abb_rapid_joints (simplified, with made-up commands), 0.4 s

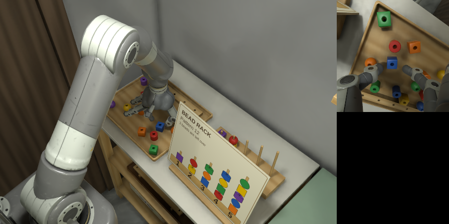R joints 0 36 17 111 -23 41 -94, 549 139 64, -1 5 -100, -32 95 5, 43, tips 0 -34 175, 30 123 159, 0 32 178, -30 125 157. Torso joints 721. Base. Camera -20 -485 1116, 45 45 -77, 67 -74 -5
MoveAbsJ [-0.2,36.1,17.3,110.6,-23.4,41.1,-94.3], v10, fine, tool0;
g_MoveTo 43.3;
Set_thumb [0.0,-34.1,175.4];
Set_index [30.3,122.9,158.7];
Set_middle [0.0,32.5,178.0];
Set_ring [-30.3,124.9,156.8];
Set_torso [721.3];
Set_base [0.0,0.0,0.0];

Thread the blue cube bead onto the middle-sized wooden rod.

MoveAbsJ [-0.3,38.9,16.9,110.5,-23.3,38.1,-93.2], v60, fine, tool0;
g_MoveTo 29.0;
Set_thumb [0.0,-27.8,175.3];
Set_index [30.3,124.6,157.0];
Set_middle [0.0,23.7,178.0];
Set_ring [-30.3,125.2,157.0];
Set_base [0.1,0.0,0.0];
